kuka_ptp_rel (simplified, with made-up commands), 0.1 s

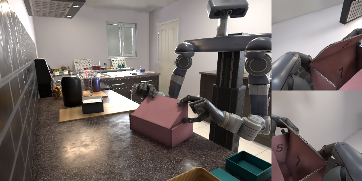R joints 54 20 -45 98 106 -67 -95, 499 -97 125, 61 67 -42, -9 58 81, 63, tips 16 7 124, 24 86 125, 6 86 125, -10 40 66, -21 39 60. L joints 104 6 -94 102 114 -58 -105, 484 98 115, 73 -64 -25, -2 35 -94, 49, tips 14 -16 124, 24 -82 126, 6 -79 125, -10 -41 63, -21 -39 57. Torso joints 575. Base. Camera 1024 493 350, -59 -77 -22, -79 61 -2

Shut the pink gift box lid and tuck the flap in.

R: GRIP(61.3)
L: GRIP(50.5)
L: SET_ring({ring_x 0.1, ring_y 0.1, ring_z 0.9})
